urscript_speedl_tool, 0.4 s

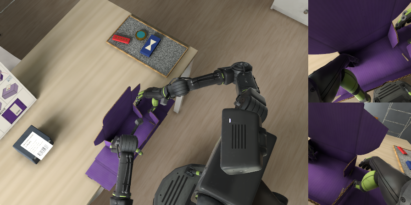R 23 1491 664, -24 91 -35, -83 -1 55, 51, tips 18 28 124, 21 93 126, 4 95 125, -13 97 122, -27 96 107. L -51 1488 472, 38 92 -5, 81 -36 -46, 96, tips 13 17 120, 21 -104 125, 4 -103 124, -16 -103 121, -28 -101 104. Base. Camera 2306, 4 91 42, 100 -4 0

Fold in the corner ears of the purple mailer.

speedl(in_tool([-0.050, -0.018, -0.032, 0.00, 0.00, 0.00]), a=5) # right
rq_move(106) # right
set_thumb([0.000, 0.000, 0.000]) # right
set_index([0.000, 0.000, 0.000]) # right
set_middle([0.000, 0.000, 0.000]) # right
set_ring([0.000, 0.000, 0.000]) # right
set_little([0.000, 0.000, 0.000]) # right
speedl(in_tool([0.001, 0.001, 0.000, 0.00, 0.00, 0.00]), a=5) # left
rq_move(0) # left
set_thumb([0.000, 0.000, 0.000]) # left
set_index([0.000, 0.000, 0.000]) # left
set_middle([0.000, 0.000, 0.000]) # left
set_ring([0.000, 0.000, 0.000]) # left
set_little([0.000, 0.000, 0.000]) # left
set_base([0.000, 0.000, 0.000])
